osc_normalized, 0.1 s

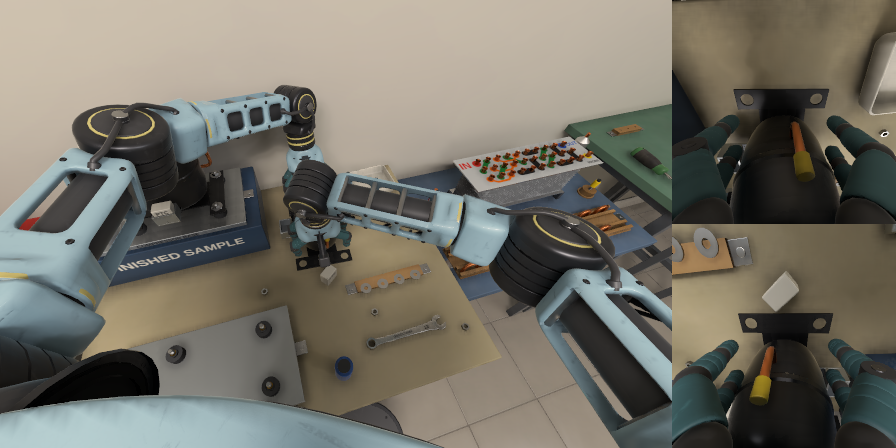R 441 125 871, 23 4 -97, -41 91 -6, 92, tips 18 -55 131, 19 54 131, -19 55 131, -19 -54 131. L 567 183 871, -18 -14 -97, 43 -90 5, 89, tips 19 52 131, 19 -54 131, -19 -55 132, -19 55 131. Base. Camera 126 18 1380, 58 13 -81, 22 -97 0

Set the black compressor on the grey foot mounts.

[0.000, 0.000, 0.000, 0.000, 0.000, 0.000, -0.50, 0.000, 0.008, 0.000, 0.000, -0.009, 0.000, 0.000, -0.008, 0.000, 0.000, 0.009, 0.000, 0.000, 0.000, 0.000, 0.000, 0.000, 0.000, -0.42, 0.000, -0.011, 0.000, 0.000, 0.009, 0.000, 0.000, 0.008, 0.000, 0.000, -0.008, 0.000, 0.000, 0.000, 0.000]
